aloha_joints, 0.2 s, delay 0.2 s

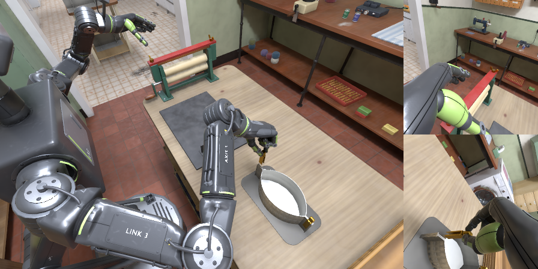R joints 72 45 -63 105 35 -94 40, 564 -263 161, 8 -37 -93, 100 1 8, 0, tips 15 38 124, 16 57 125, 7 44 66, -10 41 59, -22 41 54. L joints 46 69 -5 134 52 -96 101, 453 338 349, 65 -35 -67, -59 -79 -16, 96, tips 15 12 123, 21 -106 124, 4 -106 125, -13 -107 122, -28 -104 102. Torso joints 366. Base. Camera 255 -518 691, 26 60 -76, 87 -49 -9
[0.805, 1.201, -0.082, 2.337, 0.900, -1.675, 1.758, 1.00, 0.015, 0.012, 0.123, 0.021, -0.106, 0.124, 0.004, -0.106, 0.125, -0.013, -0.107, 0.122, -0.028, -0.104, 0.102, 1.255, 0.781, -1.098, 1.835, 0.619, -1.643, 0.701, 0.00, 0.015, 0.038, 0.124, 0.016, 0.057, 0.125, 0.007, 0.044, 0.066, -0.010, 0.041, 0.059, -0.022, 0.041, 0.054, 0.366, 0.000, 0.000, 0.000]

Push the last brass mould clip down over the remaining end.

[0.805, 1.201, -0.081, 2.337, 0.901, -1.675, 1.758, 1.00, 0.015, 0.012, 0.123, 0.021, -0.106, 0.124, 0.004, -0.106, 0.125, -0.013, -0.107, 0.122, -0.028, -0.104, 0.102, 1.234, 0.779, -1.104, 1.826, 0.598, -1.639, 0.725, 0.01, 0.016, 0.043, 0.123, 0.017, 0.052, 0.124, 0.007, 0.044, 0.066, -0.010, 0.041, 0.059, -0.021, 0.040, 0.054, 0.366, 0.000, 0.000, 0.000]
